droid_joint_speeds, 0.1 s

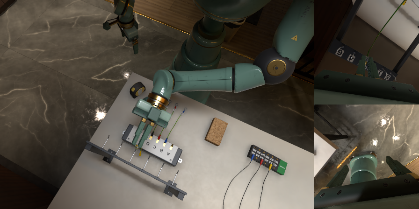R joints 66 19 -120 76 -124 57 -125, 390 -132 73, 0 0 -100, 0 -100 0, 110. L joints 40 30 -71 70 -10 -83 -27, 597 333 237, 82 53 -21, -57 76 -32, 9. Torso joints 540. Base. Camera 610 431 802, -21 -29 -93, -85 53 3

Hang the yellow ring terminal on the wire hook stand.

[0.00, 0.00, 0.00, -0.01, 0.01, 0.00, -0.01, 0.00, 0.06, -0.09, -0.05, -0.26, -0.07, 0.16, 0.04, 1.00, 0.000, 0.000, 0.000, 0.00]
